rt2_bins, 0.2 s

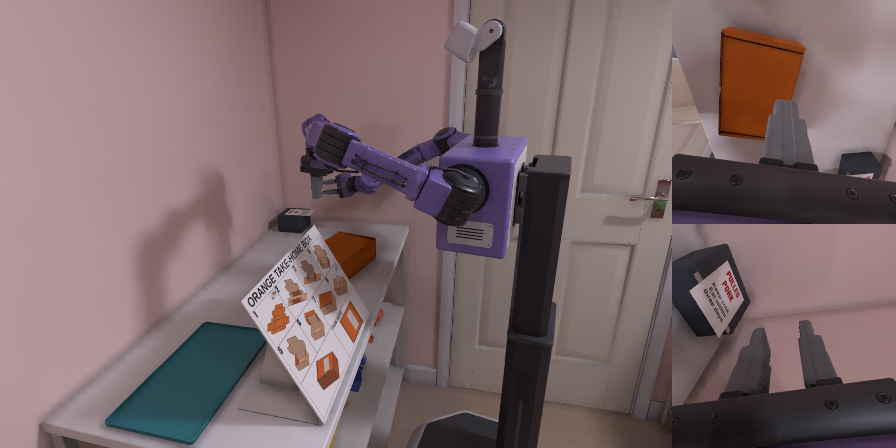R 742 -360 193, 98 2 -18, 18 0 98, 30. L 553 25 287, 7 -1 -100, 100 -4 7, 0. Base. Camera -133 1180 671, 45 -83 -34, -89 -46 -4

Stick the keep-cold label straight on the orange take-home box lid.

0 128 128 109 128 128 128 174 128 128 109 128 128 128 255 128 128 128
